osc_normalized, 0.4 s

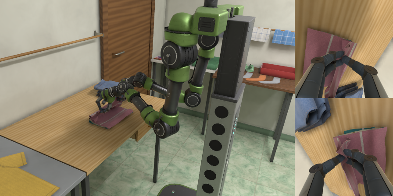R 591 -101 897, 45 0 -89, -88 20 -44, 0, tips 0 -6 141, 12 7 144, -12 6 144. L 588 100 899, 44 0 -90, 88 20 44, 0, tips 0 4 141, 12 -7 145, -12 -7 144. Base. Camera -284 1261 1631, 40 -82 -41, -89 -46 5

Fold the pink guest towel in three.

[-0.158, 0.001, -0.135, -0.003, -0.072, 0.000, 1.00, 0.000, 0.000, 0.000, 0.000, 0.000, 0.000, 0.000, 0.000, 0.000, -0.167, -0.002, -0.136, 0.000, -0.068, 0.000, 1.00, 0.000, 0.000, 0.000, 0.000, 0.000, 0.000, 0.000, 0.000, 0.000, 0.000, 0.000, 0.000]
